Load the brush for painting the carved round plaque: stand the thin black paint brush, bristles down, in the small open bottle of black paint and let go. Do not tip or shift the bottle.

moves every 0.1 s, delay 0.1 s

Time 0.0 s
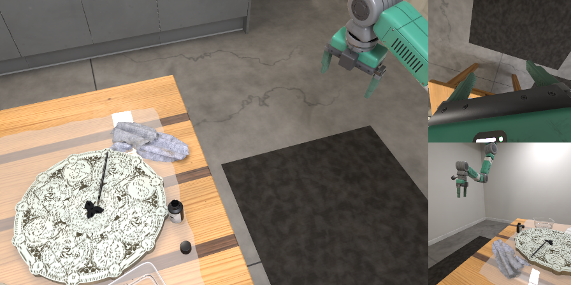C551 R581656425506599513573504432110e622611345

hold
B500499502
B500496506
B500491512
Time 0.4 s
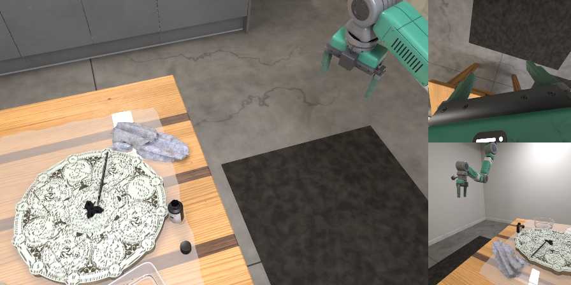C551 R580656425506599513574504432110e622611345

B500486519
B500481526
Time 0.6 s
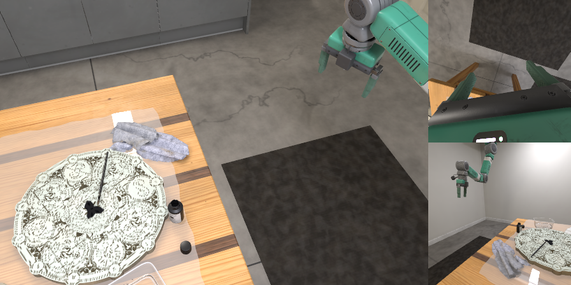C551 R576656426506599513575504434110e620611348

B499477533
B498472538
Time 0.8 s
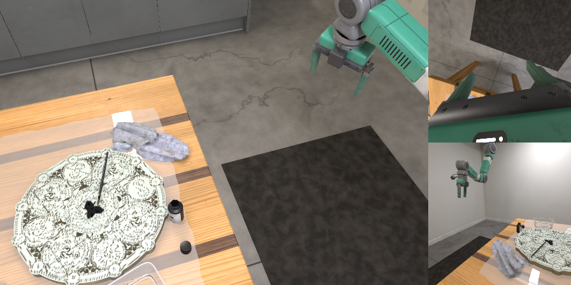C551 R571656428506599513578504437110e617611352

B498467544
B496462549
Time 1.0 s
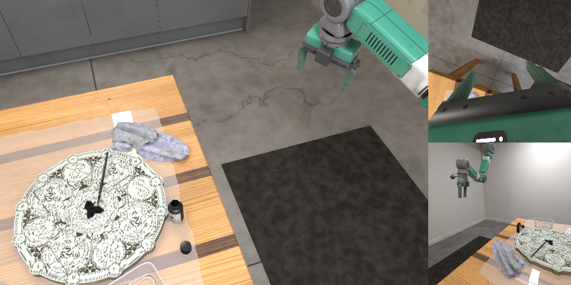C551 R560656431505599513582504443110e612611358

B494457554
B492453559
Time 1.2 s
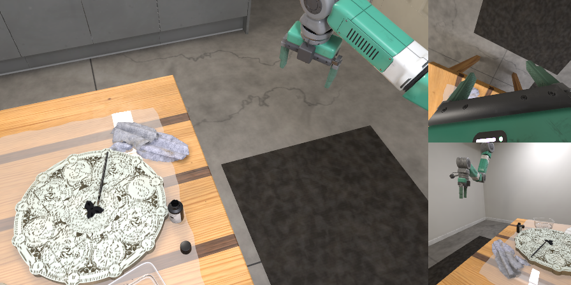C551 R552656433504599514585504448110e607611365

B489448564
B485444568
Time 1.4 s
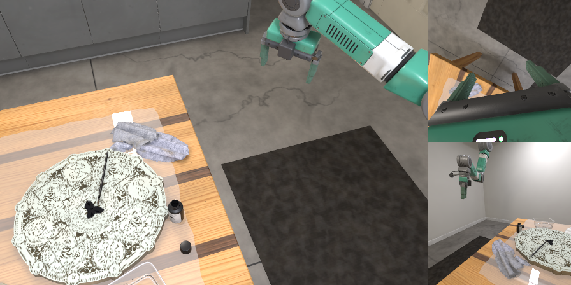C551 R539656436503599514590504456110e600611374

B481441572
B476438575
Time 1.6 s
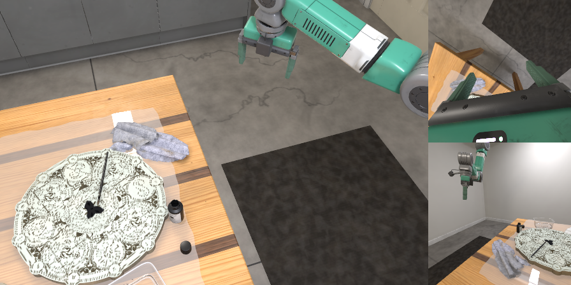C551 R522656440501599514594504467110e593611384

B472437576
B468435580
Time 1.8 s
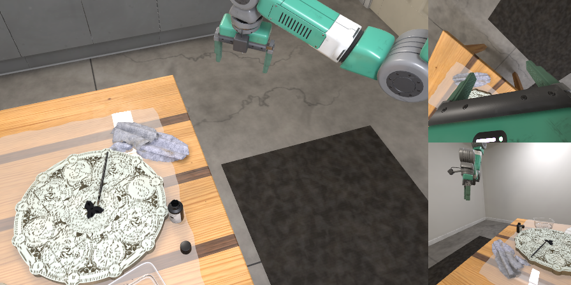C551 R509656443499599514597504478110e585611395

B463435581
B458437582
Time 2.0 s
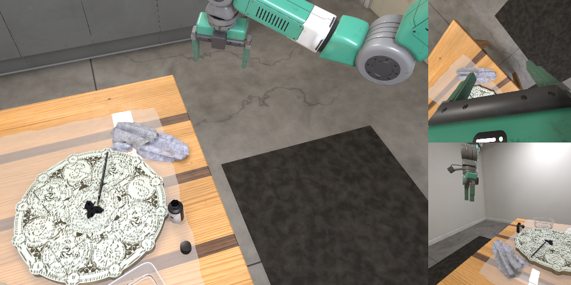C551 R498656445498599514599504487110e576611406

B454439582
B450441583
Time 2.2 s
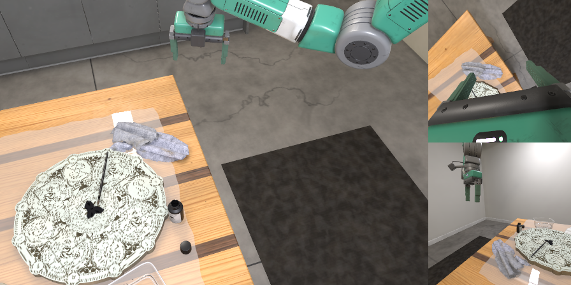C551 R486656446496599514600504499110e569611418

B448445581
B446449580
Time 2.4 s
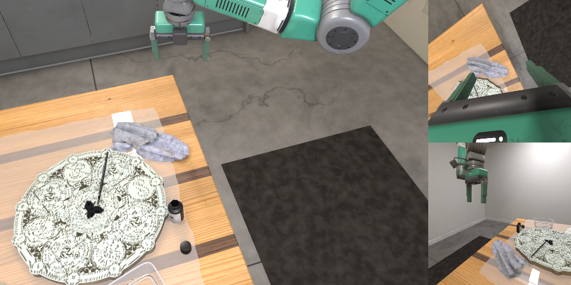C551 R475656448495599513599504511110e561611429

B444455579
B443459578
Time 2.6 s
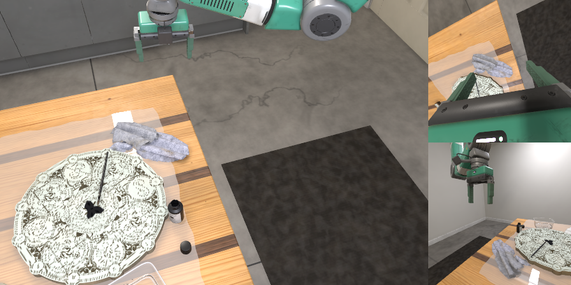C551 R466656448493599512597504522110e554611440

B445464575
B446469571
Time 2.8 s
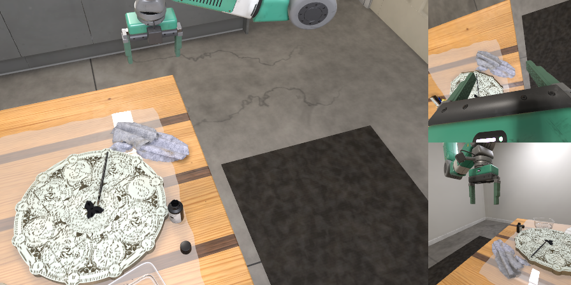C551 R458656447492599511593504536110e548611449

B448475568
B452479564
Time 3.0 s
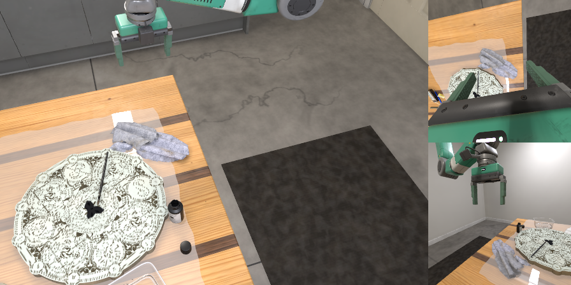C551 R455656446491599511590504543110e544611457

B456483559
B459487555
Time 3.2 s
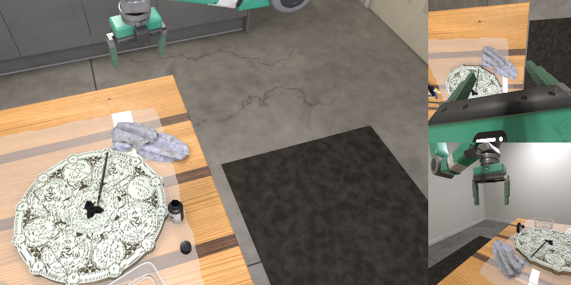C551 R452656444490599510585504553110e540611463

B463490549
B468492544
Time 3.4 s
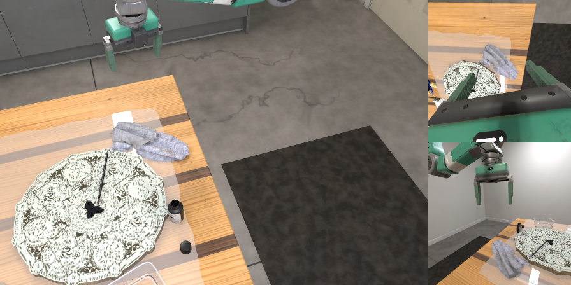C551 R451656443489599509582504557110e538611468

B473494538
B477496532
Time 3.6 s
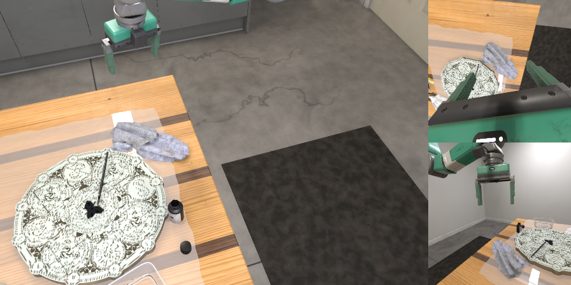C551 R451656441488599508577504563110e535611471

B482498525
B486499520
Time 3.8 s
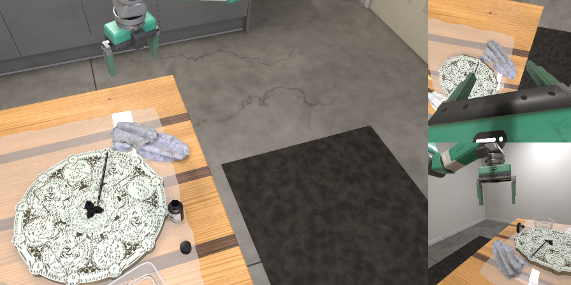C551 R451656440488599508575504566110e534611474

B491499513
B496499507
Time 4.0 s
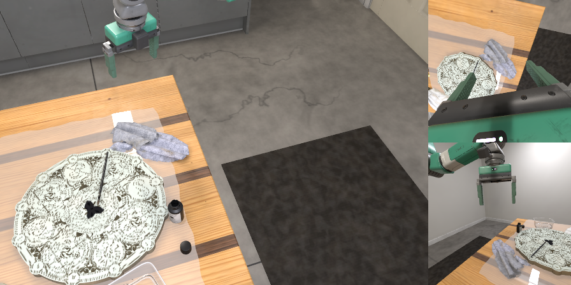C551 R451656440488599507573504568110e534611475

hold
hold
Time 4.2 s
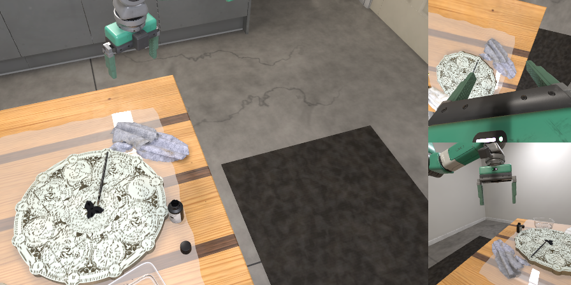C551 R451656439488599507573504568110e534611475

hold
hold
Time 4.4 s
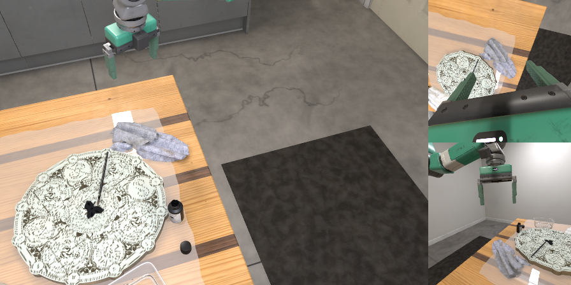C551 R451656439488599507573504568110e534611475

R495494494499504504491
R488488487497509508473
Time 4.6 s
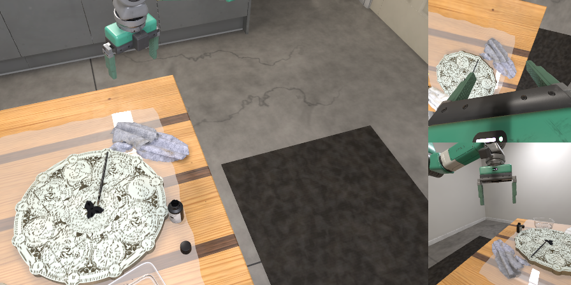C551 R451655439486599507574505567100e534611475

R481481478491513512500
R477478473486516513486
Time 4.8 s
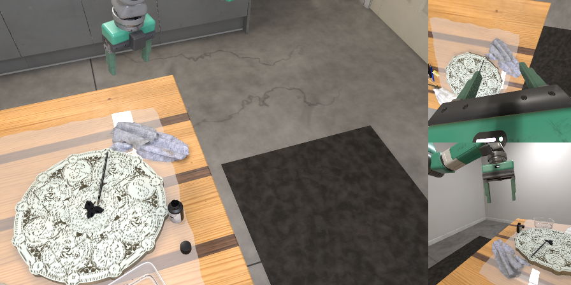C551 R447652435479598504579514560083e533610474

R476477469480516511500
R476479468476515508486
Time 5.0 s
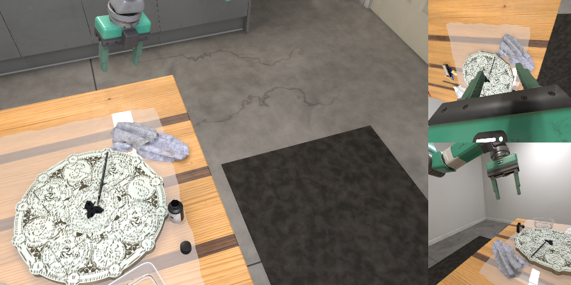C551 R442647428471596495583528548068e533610473

R479482469474513502500
R481484470474512496488
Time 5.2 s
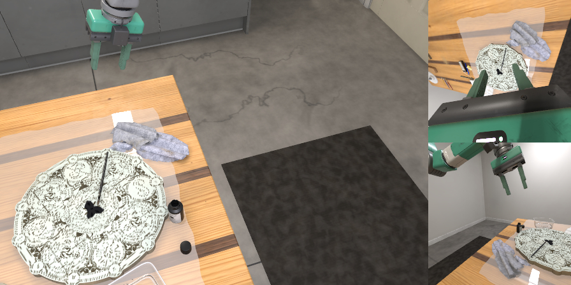C551 R437643421468592477587538531045e532609472

R482485470474510491500
R484487472475509487491
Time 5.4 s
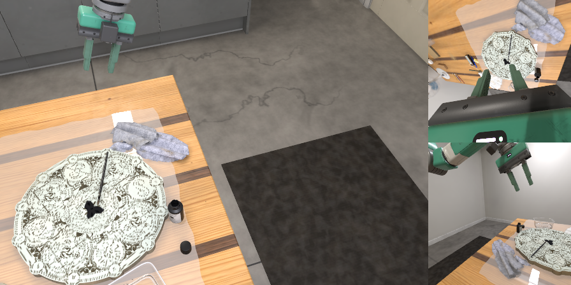C551 R433640415472589464592536518033e528607471

R486489473478507482500
R487490475480505479500
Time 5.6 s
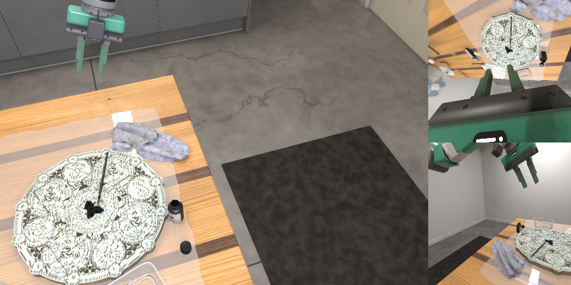C551 R431638409482586452596525509033e523604469

R489492478485504479500
R492495483489503482500
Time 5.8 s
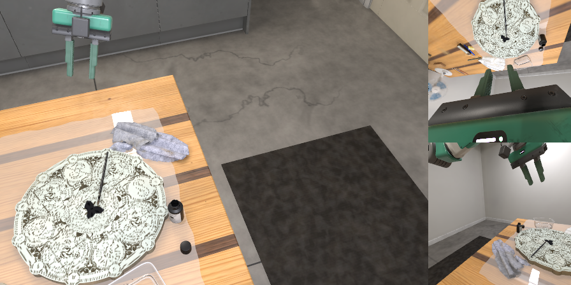C551 R429636405492583444599512504033e516598467

R494496487493502486500
R496497492496501490500
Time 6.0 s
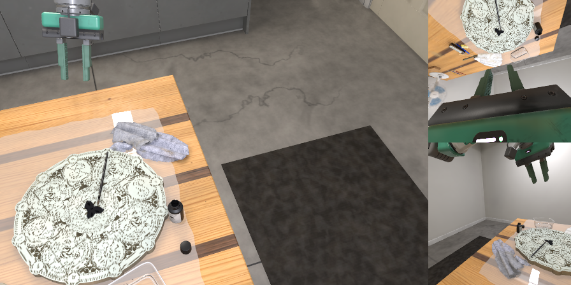C551 R427636403499580441600503502033e511593465

R499499496
R500500498499500498500
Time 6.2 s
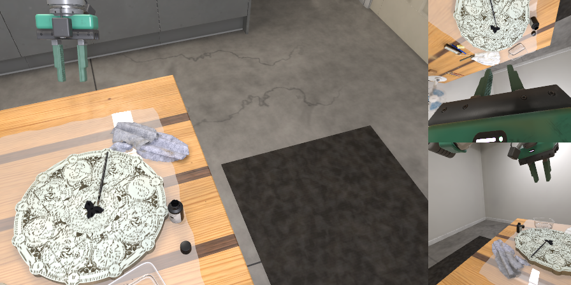C551 R427635402501580440600501502033e509591464

hold
R499500500500500500500
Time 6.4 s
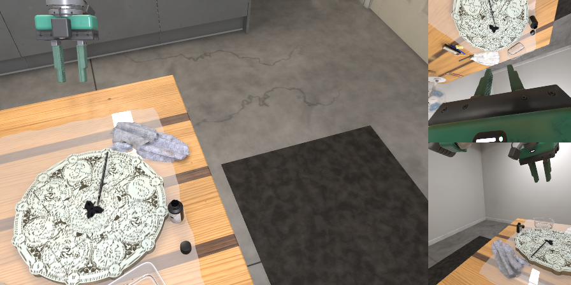C551 R427635402501580439600500502033e509591464

hold
R500501500
R500504501e499504503
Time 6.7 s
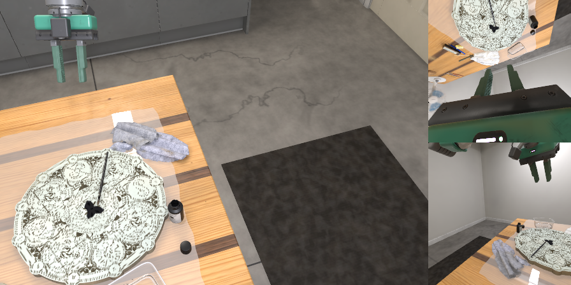C551 R427636402501580440600500502033e509591464

R500508501e499509503
R500513501e500514502
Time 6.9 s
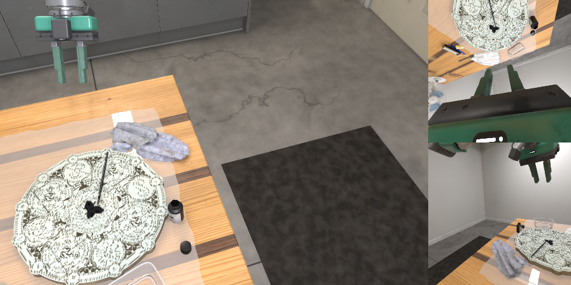C551 R427637402501580440600500502033e509592465

R500517499e500518500
R500522500e500521500
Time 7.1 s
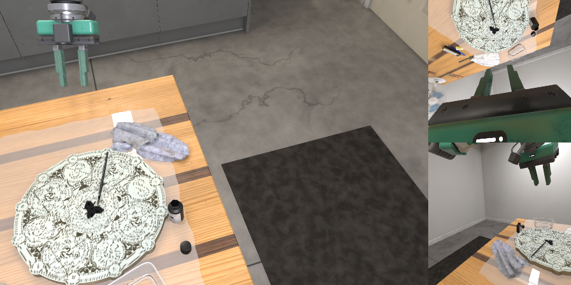C551 R427641402501580440600500502033e509596465

R500526500e500523500
R500528500e500523500
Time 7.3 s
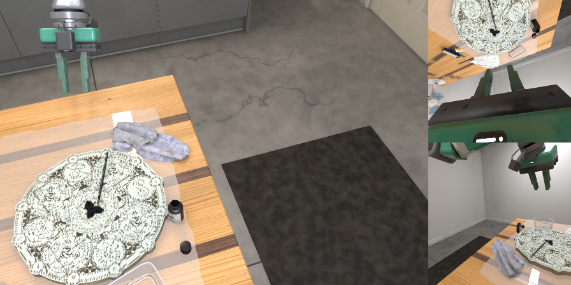C551 R427647402501580440600500502033e509600465

R500526500e500523500
R500522500e500523500
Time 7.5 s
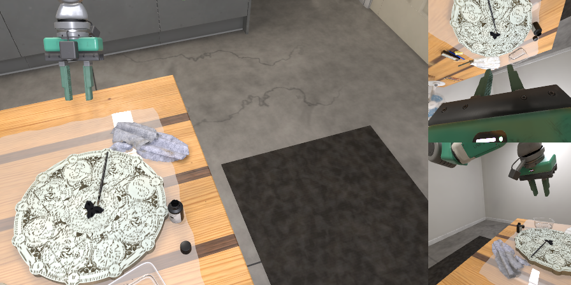C551 R427652402501580440600500502033e509605465

R500523500e500523500
R500522500e500522500
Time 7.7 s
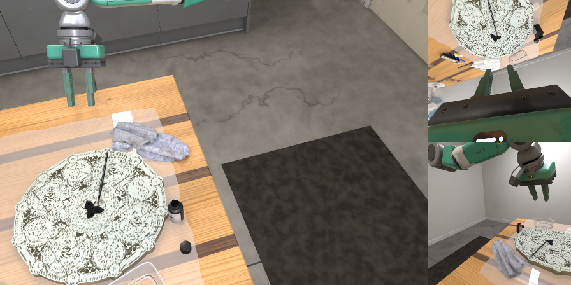C551 R427657402501580440600500502033e509609465

R500523500e500522500
R500521500e500522500
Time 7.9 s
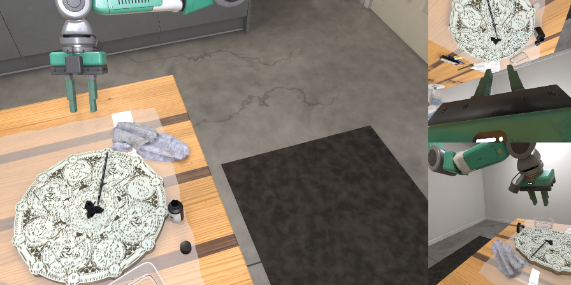C551 R427660402501580440600500502033e509614465

R500523500e500522500
R500521500e500522500
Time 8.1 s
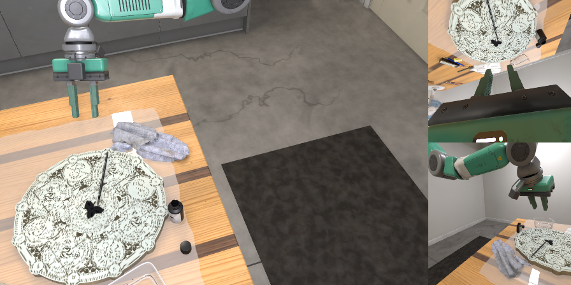C551 R427666402501580440600500502033e509618465

R500521500e500522500
R500520500e500522500
